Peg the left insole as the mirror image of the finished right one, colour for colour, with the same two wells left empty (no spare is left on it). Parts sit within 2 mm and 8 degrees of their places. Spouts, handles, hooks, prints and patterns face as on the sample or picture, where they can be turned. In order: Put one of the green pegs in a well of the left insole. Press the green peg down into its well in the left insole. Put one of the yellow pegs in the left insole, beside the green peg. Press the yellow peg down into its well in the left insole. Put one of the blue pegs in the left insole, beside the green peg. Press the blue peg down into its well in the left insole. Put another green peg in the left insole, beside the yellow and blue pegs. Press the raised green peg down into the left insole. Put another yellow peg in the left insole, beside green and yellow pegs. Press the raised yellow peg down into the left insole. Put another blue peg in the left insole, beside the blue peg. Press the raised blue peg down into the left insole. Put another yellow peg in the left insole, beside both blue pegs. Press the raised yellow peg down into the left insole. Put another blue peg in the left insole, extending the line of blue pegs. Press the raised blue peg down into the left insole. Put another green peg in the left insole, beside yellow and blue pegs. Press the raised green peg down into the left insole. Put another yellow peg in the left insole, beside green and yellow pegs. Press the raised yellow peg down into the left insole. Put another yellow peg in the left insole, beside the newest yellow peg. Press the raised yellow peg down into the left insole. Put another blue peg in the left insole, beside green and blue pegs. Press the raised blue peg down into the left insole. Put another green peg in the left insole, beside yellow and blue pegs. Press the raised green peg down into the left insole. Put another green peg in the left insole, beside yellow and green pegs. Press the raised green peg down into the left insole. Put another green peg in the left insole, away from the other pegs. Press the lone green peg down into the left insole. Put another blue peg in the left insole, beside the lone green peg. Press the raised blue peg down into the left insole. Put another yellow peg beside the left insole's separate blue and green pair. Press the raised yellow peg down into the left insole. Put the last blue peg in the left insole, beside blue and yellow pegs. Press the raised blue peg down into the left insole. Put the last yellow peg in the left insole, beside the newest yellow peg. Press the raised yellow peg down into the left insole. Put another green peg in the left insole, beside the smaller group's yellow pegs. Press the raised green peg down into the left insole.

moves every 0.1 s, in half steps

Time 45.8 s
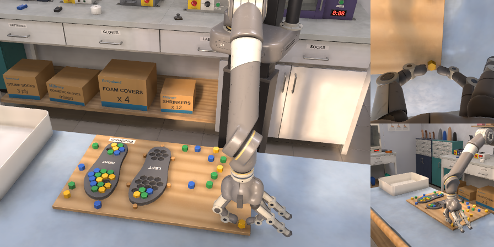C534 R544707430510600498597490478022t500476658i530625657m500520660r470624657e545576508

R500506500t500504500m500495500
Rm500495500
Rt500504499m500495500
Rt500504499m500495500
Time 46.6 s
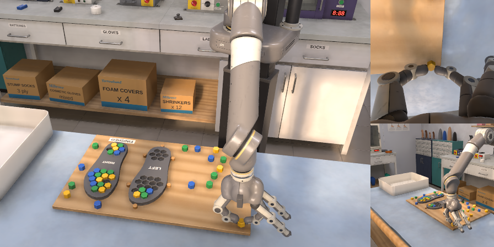C534 R544706430510599498597490478013t500479658i530621660m500515660r470622659e545576508

R495474502i500495504r500494505
R485470505i500495504r500497502
R465474515
R443482521500498500500
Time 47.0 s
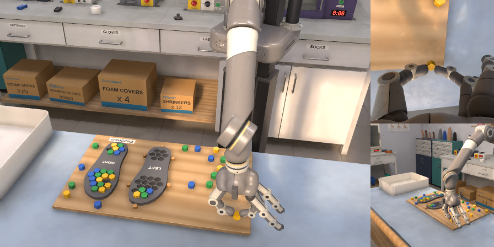C534 R539700432510600498597490478013t500479658i530617663m500515660r470614666e543571510

R421492530501498503500
R408498536501498503500
R403500538
R403500538502498501500
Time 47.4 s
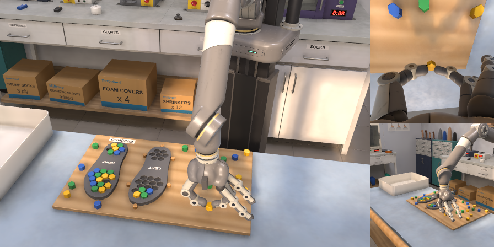C534 R518700440508600498597491479013t500479658i530616664m500515660r470614666e532567514

R403500538
R403500538501498503500
R403500538
R403500538e456500520
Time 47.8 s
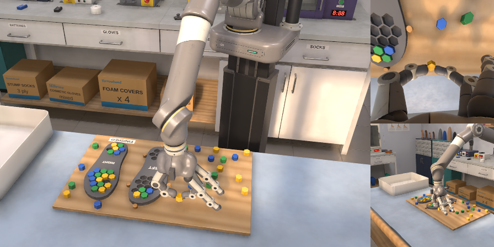C534 R497700449507600499598492481013t500479658i530616664m500515660r470614666e520566519

R403500538501498503500
R403500538
R403500538499498502500
R406500535499498502500
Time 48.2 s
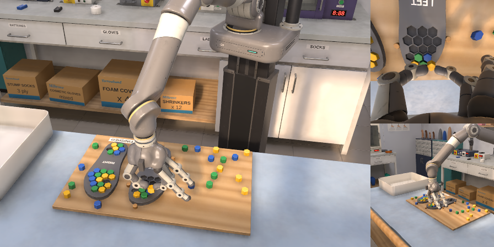C534 R475700457506600499598494483013t500479658i530616664m500515660r470614666e509567524

R426500528
R450502520501500503500
R469504514500500504500
R480504508
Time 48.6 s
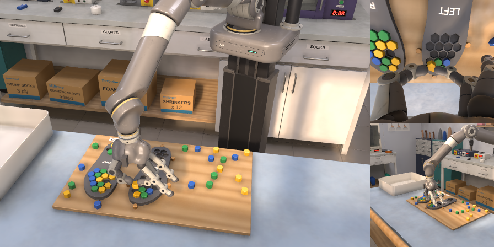C534 R465701462505600499598495483013t500479658i530616664m500515660r470614666e504569527

R490506503
R496508500500498500500
hold
hold
hold
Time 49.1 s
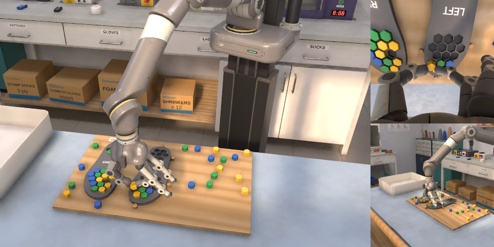C534 R464702462505600499599495484013t500479658i530616664m500515660r470614666e503571527

R503504499
R503510497
R501512498
R500512500
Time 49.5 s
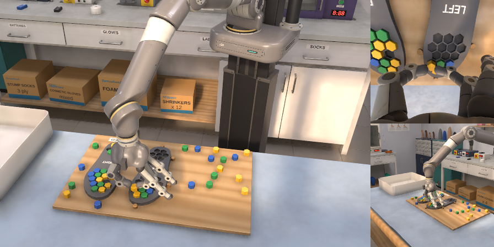C534 R464704462505600499599495484013t500479658i530616664m500515660r470614666e503572526

R500512500
R500510500
R500506500
R500506500
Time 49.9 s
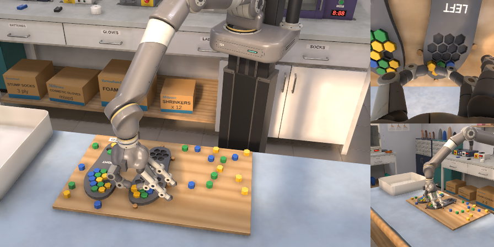C534 R464705462504600499599496484013t500479658i530616664m500515660r470614666e503573526

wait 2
R500504500t500501500r500505496
R500502500m500499500r500502499
R500500500t500499500m500501500r500501500
R500496500t500498500m500502500
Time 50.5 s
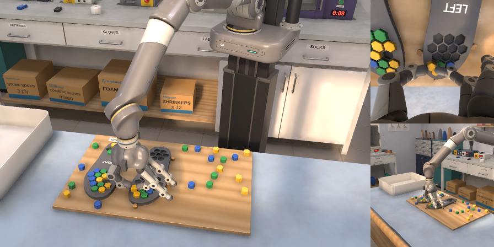C534 R464705462504600499599495484013t500479658i530616664m500515660r470615665e503573526

R502490501t500496500m500504500r500499501
R504484500499500497500t500497500i500502498m500505500r500502498
R513488499500500494500t500499500i500505496r500507495
R522496499500500494500i500507495r500509493
